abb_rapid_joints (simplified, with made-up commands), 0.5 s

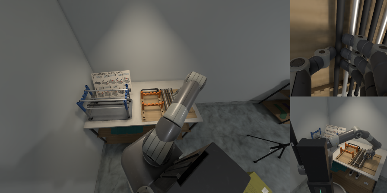R joints 71 69 5 65 -8 70 -155, 357 -562 43, 16 28 -95, 48 82 33, 7, tips 0 -17 175, 30 14 177, 0 14 178, -30 14 178. Torso joints 775. Base. Head -35 50. Camera 3 112 920, 52 -36 -77, -57 -82 0
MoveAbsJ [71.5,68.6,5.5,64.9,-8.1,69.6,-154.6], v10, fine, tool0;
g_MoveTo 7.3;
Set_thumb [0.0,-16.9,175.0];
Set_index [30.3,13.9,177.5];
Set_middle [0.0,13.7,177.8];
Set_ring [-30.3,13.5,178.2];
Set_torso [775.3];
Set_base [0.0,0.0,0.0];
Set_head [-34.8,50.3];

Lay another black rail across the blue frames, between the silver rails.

MoveAbsJ [69.1,55.9,4.7,76.0,-5.8,70.0,-151.5], v200, fine, tool0;
g_MoveTo 0.0;
Set_thumb [0.0,-4.8,170.6];
Set_index [30.3,8.8,175.9];
Set_middle [0.0,7.3,175.6];
Set_ring [-30.3,6.4,175.8];
